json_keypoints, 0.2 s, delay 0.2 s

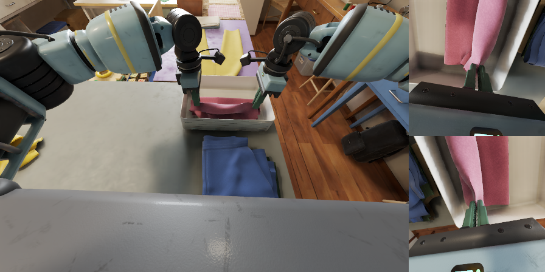R 548 -166 76, -8 10 -99, 100 -2 -8, 4. L 554 42 77, -8 -11 -99, -100 2 7, 7. Base. Camera 202 2 430, 51 2 -86, 4 -100 0
{"right": {"points": [557.1, -177.4, 195.5, 535.8, -165.8, 77.3, 560.2, -166.3, 75.4]}, "left": {"points": [562.9, 55.0, 195.5, 540.1, 42.2, 77.6, 567.4, 41.6, 75.6]}, "base": [0.0, 0.0, 0.000]}

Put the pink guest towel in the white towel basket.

{"right": {"points": [571.5, -179.0, 241.1, 554.9, -165.9, 122.3, 579.1, -166.3, 121.4]}, "left": {"points": [575.5, 57.4, 240.4, 557.5, 42.7, 122.0, 583.5, 42.4, 120.9]}, "base": [0.0, 0.1, 0.000]}
